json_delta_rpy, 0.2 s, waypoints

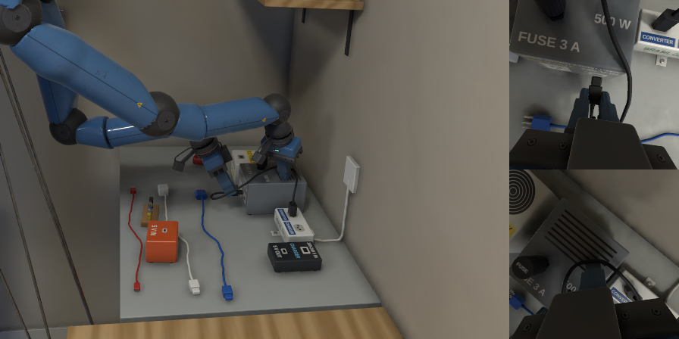R 694 99 112, 27 32 -91, 76 -65 0, 0. L 546 108 65, 47 0 -88, 0 -100 -1, 19. Base. Camera 274 -1398 782, 20 90 -39, 98 -19 7

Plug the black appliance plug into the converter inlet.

{"right": {"position": {"x": 0.1, "y": 0.0, "z": -12.3}, "rotation": {"roll": 0.0, "pitch": 0.0, "yaw": -0.1}}, "left": {"position": {"x": 2.1, "y": 0.3, "z": -13.3}, "rotation": {"roll": 0.0, "pitch": -0.1, "yaw": 0.0}, "grip": 0.00}}
